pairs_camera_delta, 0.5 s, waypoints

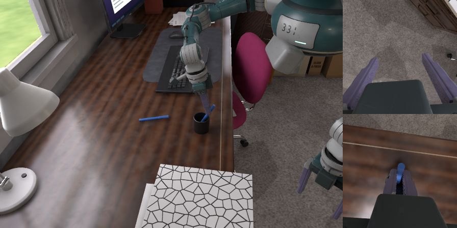R 132 -15 971, 31 75 59, -12 64 -76, 10. L 358 212 656, 7 76 64, -62 -47 63, 80. Camera 1486, -7 -76 -64

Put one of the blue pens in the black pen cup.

R: position x=-2 y=+2 z=+2 rotation rx=+0.0 ry=+0.1 rz=+0.0 grip=+16 | L: position x=+0 y=+0 z=+0
